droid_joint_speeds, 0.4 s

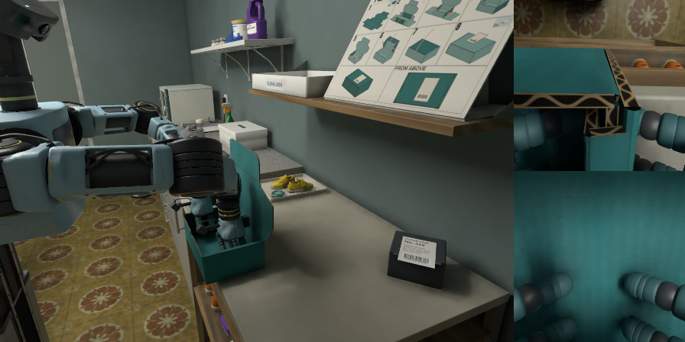R joints 89 12 -117 83 -88 62 160, 461 -25 876, 0 0 -100, -1 100 0, 32, tips 19 -24 109, 19 24 109, -19 24 109, -19 -24 109. L joints 87 39 -114 107 -101 66 162, 416 141 882, 0 1 -100, -2 100 1, 6, tips 19 12 106, 19 -10 106, -19 -10 105, -19 13 108. Torso joints 766. Base. Camera 257 -784 1403, 33 88 -33, 93 -37 -4

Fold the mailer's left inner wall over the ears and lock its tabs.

[0.00, 0.00, 0.00, -0.01, 0.00, 0.00, -0.01, 0.69, 0.000, 0.000, 0.000, 0.000, 0.000, 0.000, 0.000, 0.003, -0.002, 0.000, 0.003, 0.000, -0.01, -0.01, 0.00, -0.02, -0.01, 0.00, -0.01, 0.96, 0.000, 0.001, 0.002, 0.000, 0.000, 0.000, 0.000, 0.000, 0.002, 0.000, -0.003, -0.002, -0.001, 0.000, 0.000, 0.000]
